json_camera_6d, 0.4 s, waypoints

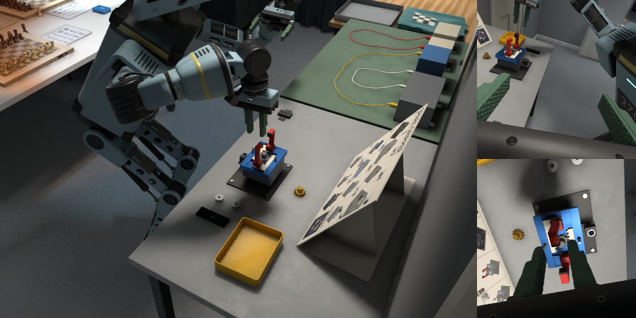R 49 -78 1104, 6 79 61, -86 -27 43, 28. L 100 -439 1428, -44 73 -52, -90 -32 30, 110. Base. Camera 870, 0 -75 -66
{"right": {"position": [0.049, -0.078, 1.104], "rotation": [-0.504, 0.552, -0.665, -0.862, -0.266, 0.432], "gripper": 0.028}, "left": {"position": [0.100, -0.439, 1.428], "rotation": [-0.056, -0.600, -0.798, -0.898, -0.319, 0.302], "gripper": 0.110}, "base": [0.000, 0.000, 0.000]}

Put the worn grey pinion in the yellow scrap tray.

{"right": {"position": [0.075, -0.094, 1.130], "rotation": [-0.496, 0.576, -0.650, -0.869, -0.327, 0.373], "gripper": 0.028}, "left": {"position": [0.100, -0.439, 1.428], "rotation": [-0.056, -0.600, -0.798, -0.898, -0.318, 0.302], "gripper": 0.110}, "base": [0.000, 0.000, 0.000]}
